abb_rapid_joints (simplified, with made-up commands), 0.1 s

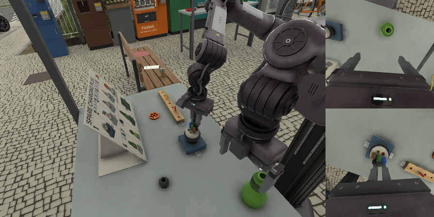R joints 122 15 -121 98 -64 27 -51, 478 -48 111, 0 0 -100, 67 -74 0, 11. L joints 143 42 -130 112 -76 34 172, 444 221 204, 0 0 -100, -36 93 0, 110. Torso joints 702. Base. Camera 633 435 583, -5 -79 -62, -99 13 -9
T_ROB_R: MoveAbsJ [121.7,15.1,-120.7,98.2,-64.1,27.0,-50.9], v10, fine, tool0;
T_ROB_R: g_MoveTo 10.9;
T_ROB_L: MoveAbsJ [143.4,42.0,-130.0,112.5,-75.8,34.0,172.0], v10, fine, tool0;
T_ROB_L: g_MoveTo 110.0;
Set_torso [702.4];
Set_base [0.0,0.0,0.0];

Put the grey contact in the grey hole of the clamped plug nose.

T_ROB_R: MoveAbsJ [121.7,15.1,-120.7,98.2,-64.2,27.0,-50.8], v20, fine, tool0;
T_ROB_R: g_MoveTo 25.3;
Set_base [0.0,0.1,0.0];
